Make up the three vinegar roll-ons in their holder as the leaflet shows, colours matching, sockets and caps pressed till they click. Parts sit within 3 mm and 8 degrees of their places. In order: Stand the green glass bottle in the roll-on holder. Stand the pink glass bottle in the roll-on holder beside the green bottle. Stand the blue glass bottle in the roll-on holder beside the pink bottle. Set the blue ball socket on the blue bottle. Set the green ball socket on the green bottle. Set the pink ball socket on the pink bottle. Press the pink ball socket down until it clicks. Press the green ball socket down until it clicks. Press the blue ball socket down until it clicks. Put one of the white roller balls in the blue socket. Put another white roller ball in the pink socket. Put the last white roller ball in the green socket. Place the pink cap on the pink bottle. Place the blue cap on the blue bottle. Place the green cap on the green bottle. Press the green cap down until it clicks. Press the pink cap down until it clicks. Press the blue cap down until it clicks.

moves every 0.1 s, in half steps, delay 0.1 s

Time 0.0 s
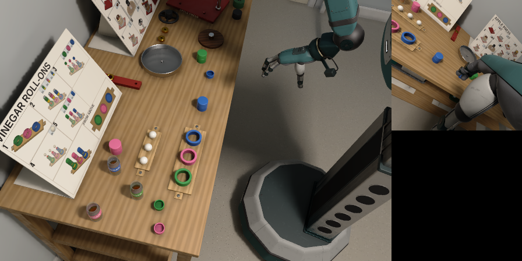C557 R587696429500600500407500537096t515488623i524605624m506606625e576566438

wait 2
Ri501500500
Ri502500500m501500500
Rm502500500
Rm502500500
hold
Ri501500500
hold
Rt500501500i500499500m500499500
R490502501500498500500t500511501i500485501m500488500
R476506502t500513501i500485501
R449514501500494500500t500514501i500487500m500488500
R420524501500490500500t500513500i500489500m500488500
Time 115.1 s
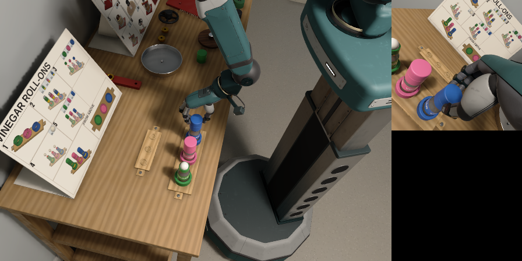C557 R520715399499600496400500505031t515522624i524569626m506568625e515581403

R500516500
R500508500
hold
R500502500
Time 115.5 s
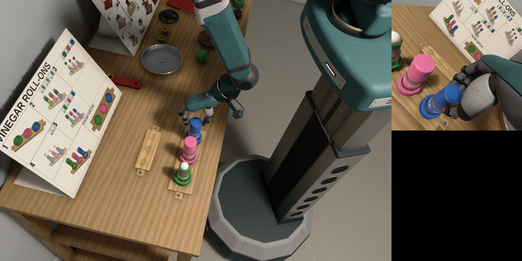C557 R520718399499600496400499505031t515522624i524569626m506568625e515585403

hold
hold
Rt502515496i498490497m500495498
Rt501505499i499496499m500498499
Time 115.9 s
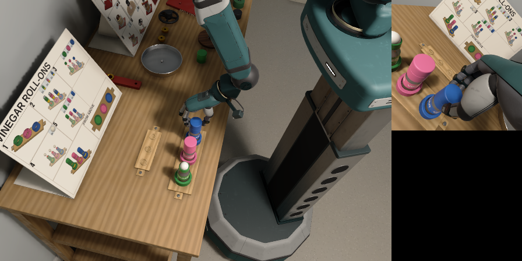C557 R520719399499600497400499505031t515522624i524569626m506568625e515585403

Rt500499500i500501500m500501500
Rt500497500i500503500m500503500
Rt500496500i500505500m500505500
Rt501492500i500511500m500510501
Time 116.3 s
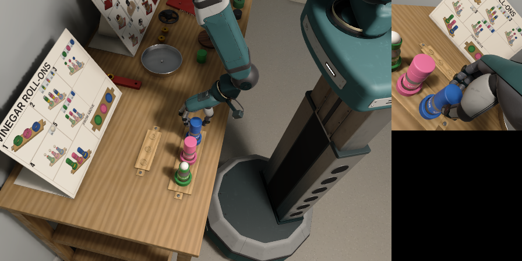C557 R520719399499600497400499505035t514520624i524571626m506569625e515585403

Rt501495500i500508500
Rt500498500i500504500m500505500
hold
Rt500501500i500499500
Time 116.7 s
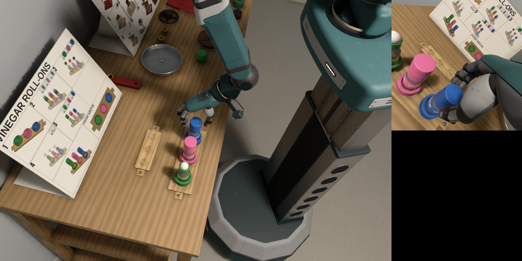C557 R520719399499600497400500505050t515514624i524580626m506579626e515585403

R500498500t500499500i500501500m501501500
R500486500
R500472500
R499460506500502500500m500501500
R503454516500506500500
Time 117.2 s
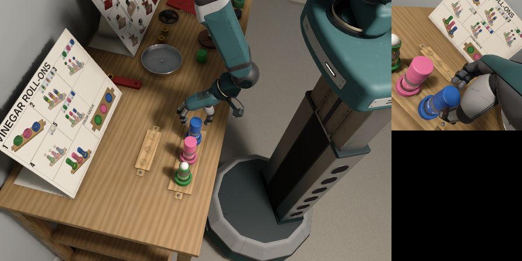C557 R520716399499600497400499505051t515514624i524580626m507579625e515582403

R505444537500514500500
R507438559500520500500
R507442580500528500500
R508454595502532499500
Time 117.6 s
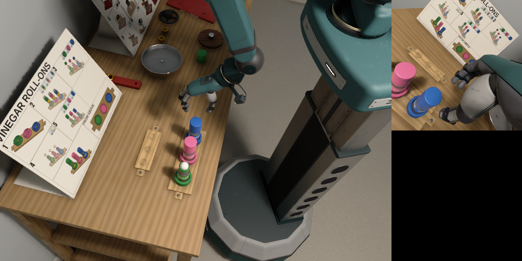C557 R521705406499600497401499514051t515514624i524580626m507580625e517571410

R509470604502534499500
R507484609502536499500
R507498611502534499500
R508508613502532499500
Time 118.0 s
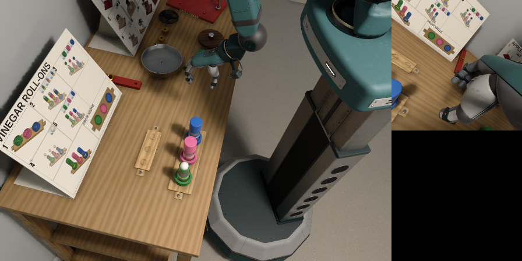C557 R522698426499600497407500537051t515514624i524580626m507580625e524562430

R508516613503532500500
R510520612503530500500
R508524610502526499500
R507526609502524499500
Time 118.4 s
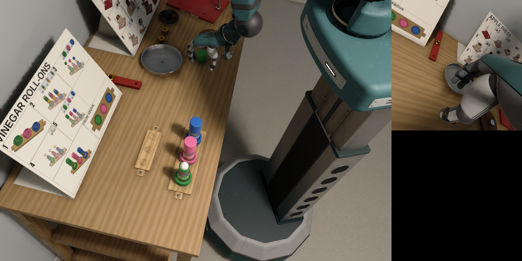C557 R524701448498600498418500557051t515514624i524580626m507580625e532563447

R507530609502524499500
R510532609502522499500
R510536606502520499500
R509538602502518499500
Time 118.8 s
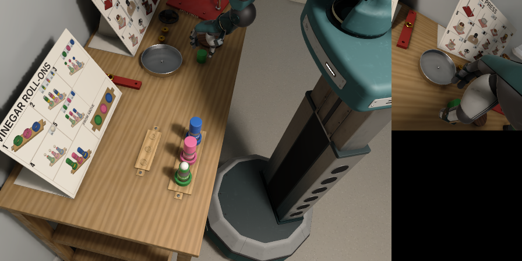C557 R525707470500600499429500570051t515514624i524580626m507580625e541567460

R509540592502516499500
R508540582503514500500
R507540562503510500500
R505536543500506500500
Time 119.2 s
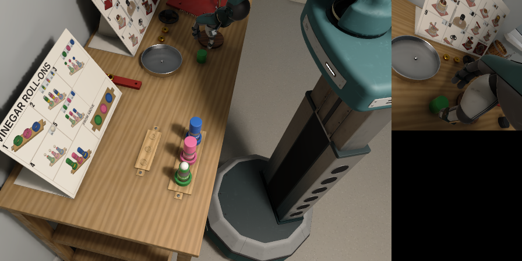C557 R527715489500600499438500578051t515514624i524580626m507580625e548574468

R502528522500504500500
R502520509
R501510502
hold
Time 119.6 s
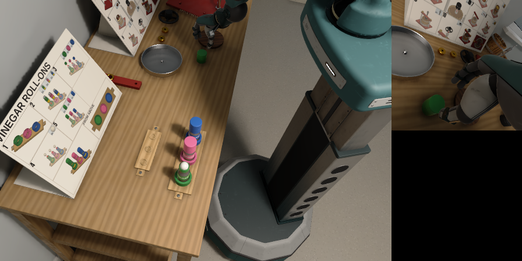C557 R527721494500600500440500580051t515514624i524580626m507580625e550581471

hold
R502518499
R502536499
R502548499
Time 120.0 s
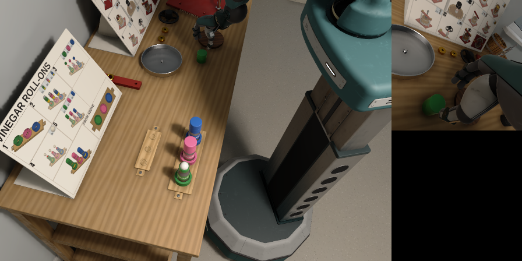C557 R527723494500600500440500580051t515514624i524580626m507580625e550582471

R503550500
R502548499
R500540500t500501500i500499500
R500526500t500506500i500497500m500497500
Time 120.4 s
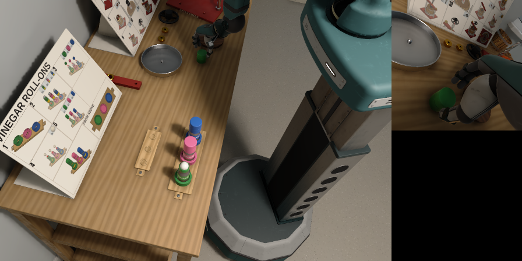C557 R528733494500600500440500580051t515514624i524580626m507580625e550592471

R500514500t500501500i500499500m499500500
R500506500t501507499i500496499m500497499
Rt500498500i500500499m500499500
Rt500498500
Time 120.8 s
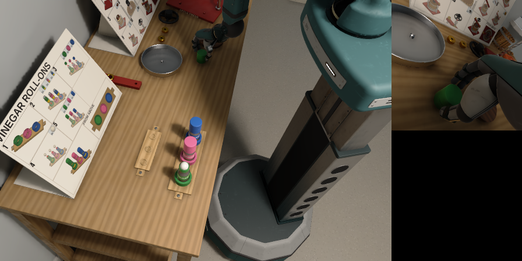C557 R528737494500600500440500580046t515517624i524578626m506579625e550596471

Rt500503500i500496500m500496500
hold
Rm500495500
Rt500504500i500496500m500496500
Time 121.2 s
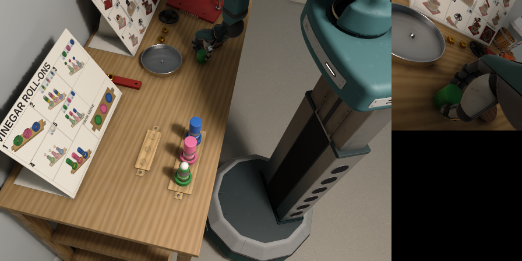C557 R528737494500600500440500580038t515520624i524573625m506574625e550596471

Ri500496500m500496500
Rt500503500i500496500m500496500
Rt500498500i500501500m500496500
Rt500503500i500499500m500499500
Rt501512498i499495499m500497499
Rt501516497i499493499m500496499
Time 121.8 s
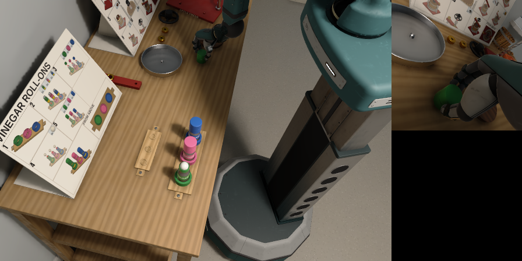C557 R528737494500600500440500580035t515521624i524571625m506569625e550596471

Rt501512497i499495499m500496498
Rt501512497i499493499m500495498
Rm500494498
hold
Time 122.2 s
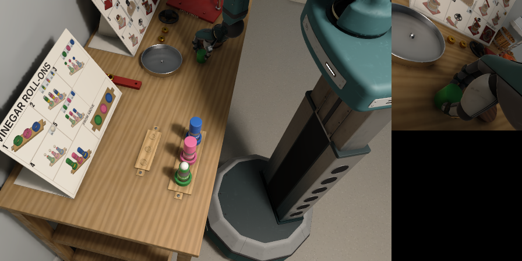C557 R528737494500600500440500580032t516524624i524571625m506570625e550596471

Rt500512497
R500498500
R500486500t501514497
R500468500
R499440490500498500500
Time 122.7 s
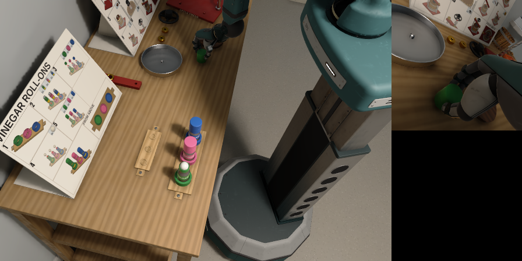C557 R527736494500600500440500580031t515524624i524571626m506570625e550595471

R498418478500496500500i499492498
R495410457500492500500
R494416437500488500500t501516496i499491498m500492498
R492428418500484500500t502518495m500492497
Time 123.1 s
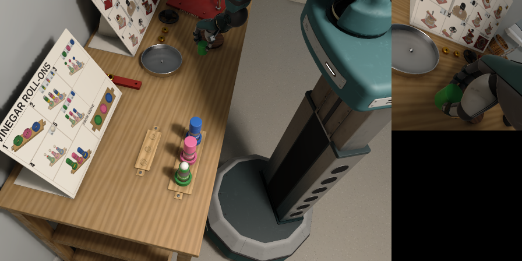C557 R527721490500600500438500578031t515524624i524570625m506570625e548580470

R490440407499482498500
R489452400499480498500i498491498
R487460397500478500500
R486466392500474500500
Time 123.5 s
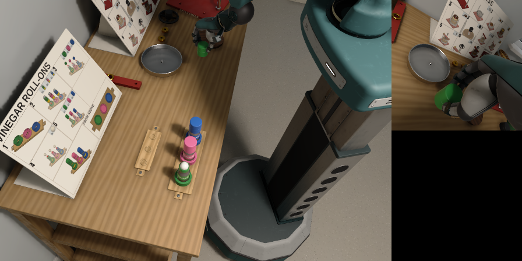C557 R526708472500600500429500570031t515524624i524570625m507570625e542568461

R486470389500472500500
R485474388499470498500
R485478388497470500500
R485482388498468501500
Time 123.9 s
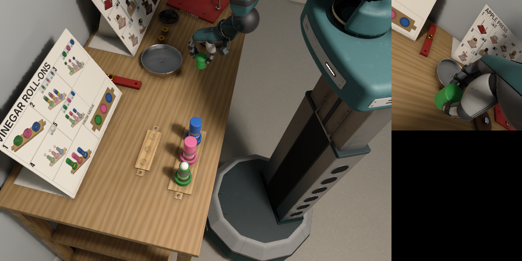C557 R523701451500600501416500555031t515524624i524571625m507570625e533563448

R486486387498466501500
R485490388500464500500
R485492388500464500500
R485496388497464500500
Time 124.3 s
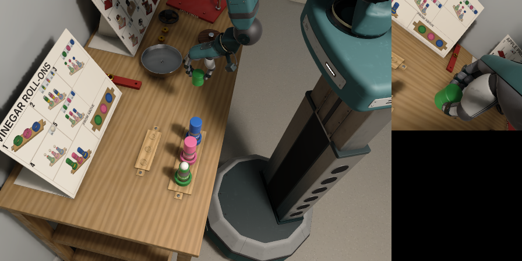C557 R520698428500600501406500534031t515524624i524571625m507570625e525561431

R486498389497464500500
R487500391500464500500
R487502391500464500500
R488506388498464501500
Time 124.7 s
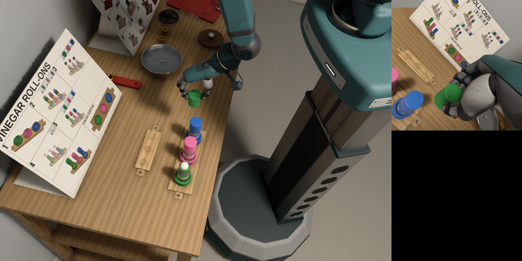C557 R517698407500600501400500508031t515524624i524571625m507570625e520561410

R486508387498464501500
R488510385499466498500
R488514388499468498500
R491516396498470501500
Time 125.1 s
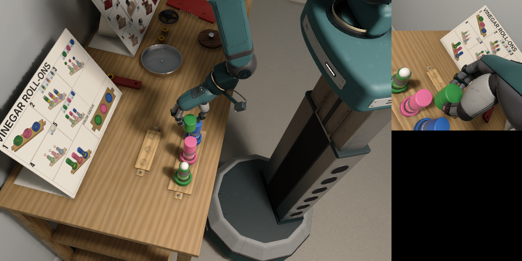C557 R514699385500600501401500483031t515524624i524571625m507570625e521561390

R493520407498474501500
R495524429500480500500
R496526449500486500500
R498524470
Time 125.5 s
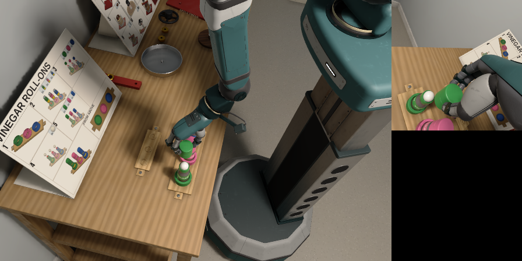C557 R512703366500600501406500465031t515524624i524571625m507570625e524564375

R500518487
R499510496t501517496
hold
R502500499500500500500
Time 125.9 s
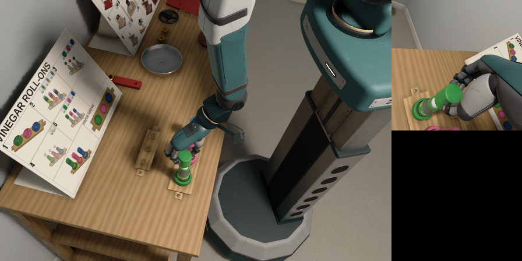C557 R511707362500600500408500462031t515524624i524571625m507570625e524568372

hold
hold
hold
R500510503497502500500
R503520503497506500500
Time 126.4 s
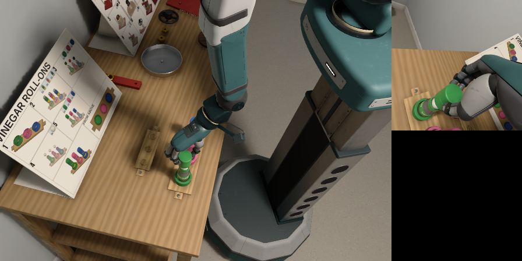C557 R512707362500600500408500462031t515524624i524570625m506570625e524568371

R503526503497506500500
R501526502497506500500
R500528500
R501528502
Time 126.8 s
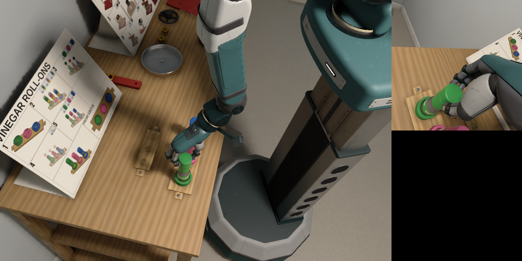C557 R512712362500600498406499465031t515524624i524570625m506570625e523573371

R500526500
R500522500500500500500
R500516500
R500508500
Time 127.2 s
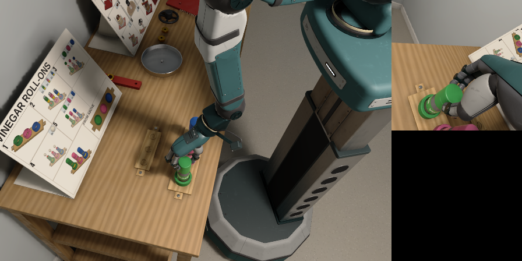C557 R512717362500600497406499466031t515524624i524570625m506570625e522579371

hold
R500502500
hold
hold
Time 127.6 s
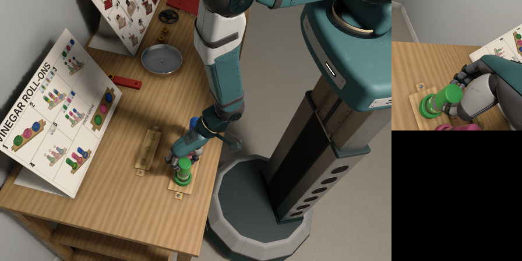C557 R512719362500600497406499466031t515524624i524570625m506569625e522580371

Rt500513497i500493498m499494498
Rt500504499i500498499m500498499
Rt500499500i500501500m500501500
Rt500497500i499503500m501503500
Rt500495500i499505500m500505500
Rt500492500i500508500m500508500
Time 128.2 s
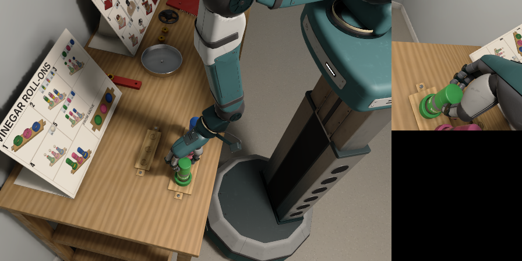C557 R512719362500600497406499466035t515522624i524572625m506571625e522580371

Rt500494500i500505500
Rt500497500
R500496500
R500488500
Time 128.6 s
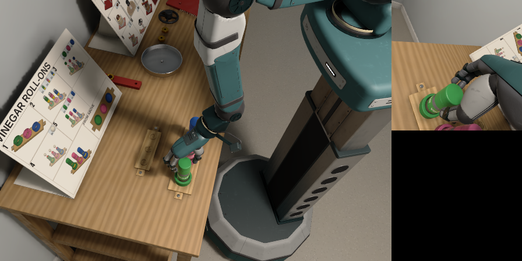C557 R512719362500600497406499466048t515515624i524579625m506579625e522580371

R500478500
R500466500
R500460500
R500466500
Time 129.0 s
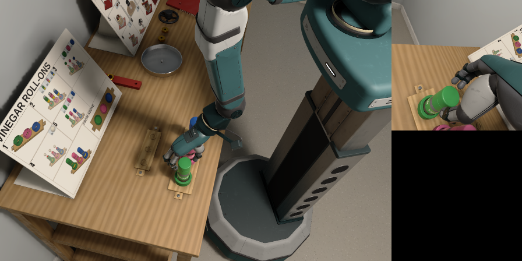C557 R512715362500600497406499466049t515515624i524579625m506579625e522576371

R500476500
R500488500
hold
hold
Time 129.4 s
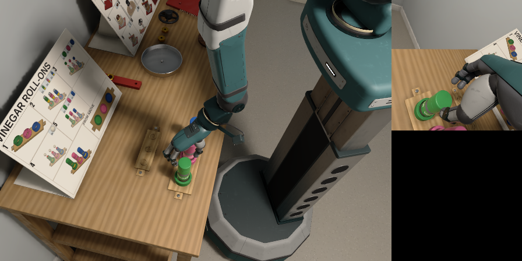C557 R512709362500600497406499466049t515515624i524579625m506579625e523570372

Rm500499501
Rt516508501i501511500m500504502
Rt541527494i501525497m500523503
Rt552549478i502547485m499546496
Rt537564461i502551474m498560481
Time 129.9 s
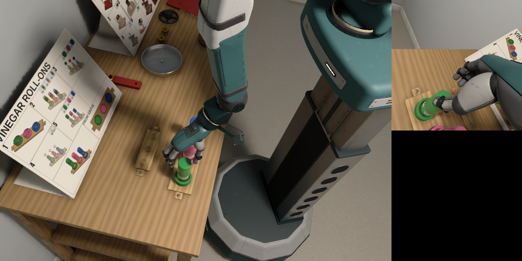C557 R512709362500600497406499466050t544530623i525597624m506594628e523570372

Rt500566455i502536477m498544480
hold
Rt488517489i500504496m500509492
Rt496499502i496490510m499498501
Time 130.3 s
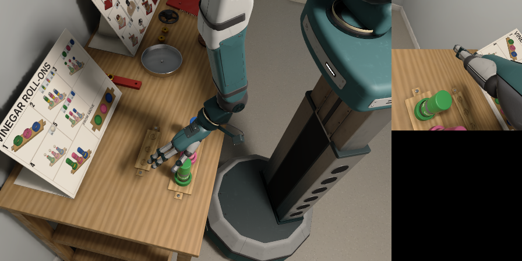C557 R512709362500600497406499466027t561601575i527641599m505647608e523570372

Rt498485510i490462526m499462518
Rt487472513i491430527m500413505
Rt473462508i496422514m502407469
Rt464458496i499445501m502440450
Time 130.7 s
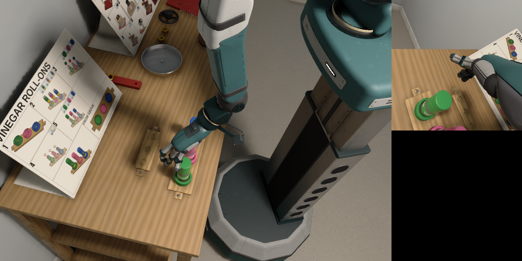C557 R512709362500600497406499466000t555587588i517588628m504581622e523570372

Rt471459493i500479497
Rt473460492i499491498m501497486
Rt474460491i499494499
Rt476461492i499491498
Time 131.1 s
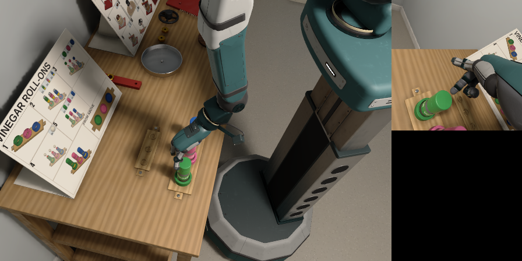C557 R512709362500600497406499466000t551587591i515562628m506544575e523570372

Rt477460501i499497499m500500503
Rt474449521i497515501m499505522
Rt474436531i499532499m498522541
Rt473416537i501535497m498554543
Rt468401539i504527495m498555526
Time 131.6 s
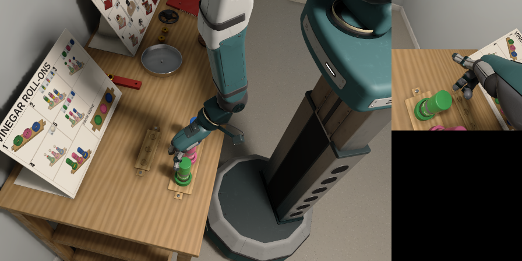C557 R512709362500600497406499466000t557591584i513578629m505549599e523570372

Rt470397538i503517496m502538508
Rt468395537m502517500
Rt468395536
Rt468396536m502503500
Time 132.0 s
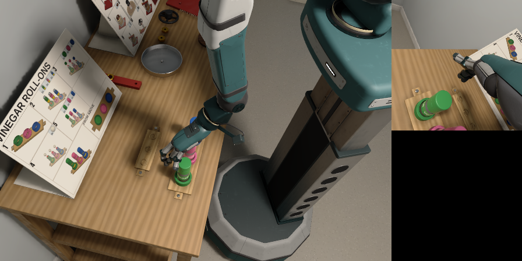C557 R512709362500600497406499466000t554591585i517604624m504603625e523570372

Rt470395536i496502499
Rt484402537i496507496m501503500
Rt505435536i501519490m501509498
Rt518461524i502529482m500528491
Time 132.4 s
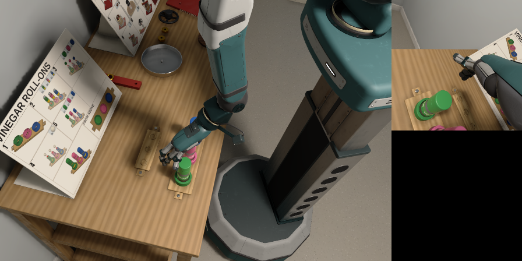C557 R512709362500600497406499466003t554591585i515609622m505608625e523570372

Rt525483506i502529479m500538482
Rt515508485i500517485m500533480
Rt495527474i501507493
Rt489521485i504502498m500507493
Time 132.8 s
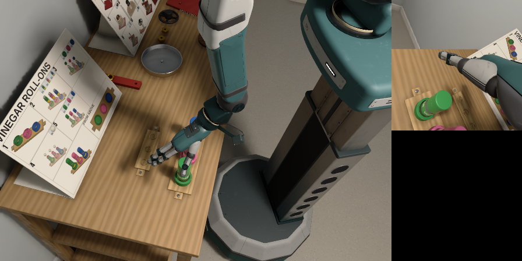C557 R512709362500600497406499466045t575584586i518639602m504649606e523570372

Rt491506498i502494506m500497503
Rt493490508i496467522m499465521
Rt485475512i493435524m500414513
Rt475463507i497424514m502402471
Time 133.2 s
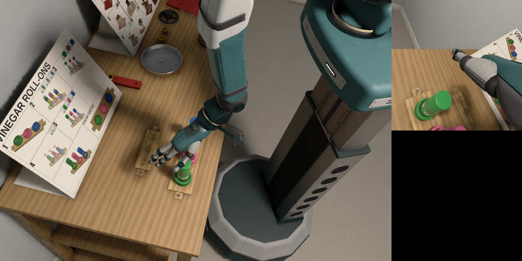C557 R512709362500600497406499466017t560592583i517619618m504630619e523570372

Rt466460495m502433450
Rt474470492i501474497
Rt486483494i500493498
Rt494493498
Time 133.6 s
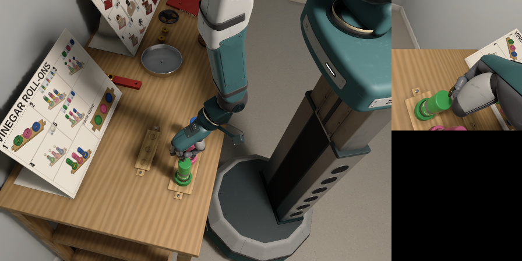C557 R512709362500600497406499466000t526549582i516553626m506544576e523570372

Rt497497498i499499500m501500499
R498504501499498506500i499498500
R498510501499496511500t499499499i499496499
R498516501497496513500i500496499
